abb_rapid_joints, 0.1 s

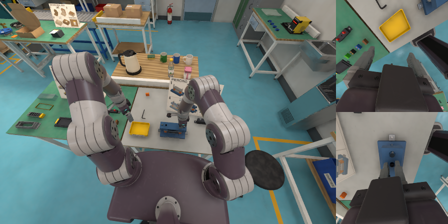R joints -23 43 28 94 -1 15 102, 404 -45 130, 0 0 -100, -98 -20 0, 19. L joints 21 19 27 108 0 28 -66, 380 311 262, -1 -1 -100, -70 -71 1, 94. Torso joints 850. Base. Camera 12 9 912, 54 6 -84, 10 -99 0
T_ROB_R: MoveAbsJ [-22.7,43.1,28.1,94.2,-0.6,14.7,101.6], vmax, fine, tool0;
T_ROB_R: g_MoveTo 18.7;
T_ROB_L: MoveAbsJ [21.0,18.6,26.6,107.5,0.4,28.0,-66.1], vmax, fine, tool0;
T_ROB_L: g_MoveTo 94.0;
Set_torso [850.0];
Set_base [0.0,0.0,0.0];

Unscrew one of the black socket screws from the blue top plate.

T_ROB_R: MoveAbsJ [-22.9,42.9,28.5,94.0,-0.9,14.6,128.1], vmax, fine, tool0;
Set_base [0.0,-0.1,0.0];
